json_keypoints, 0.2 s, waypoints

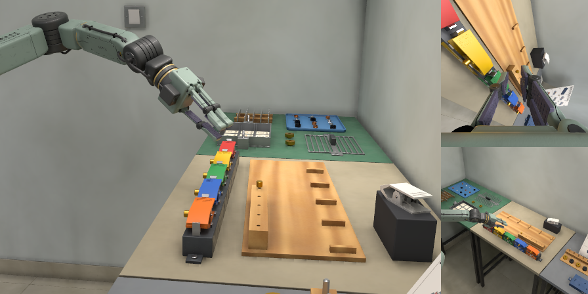R 822 -190 137, 56 -57 -59, 33 -50 80, 24. Base. Camera 584 -1163 350, 24 94 -25, 97 -24 1
{"arm": {"points": [753.7, -121.6, 207.8, 814.2, -179.4, 119.0, 828.8, -201.4, 154.1]}, "base": [0.0, 0.0, 0.000]}

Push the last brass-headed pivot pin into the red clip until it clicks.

{"arm": {"points": [771.2, -144.9, 216.9, 818.6, -204.1, 121.3, 842.7, -221.1, 153.8]}}
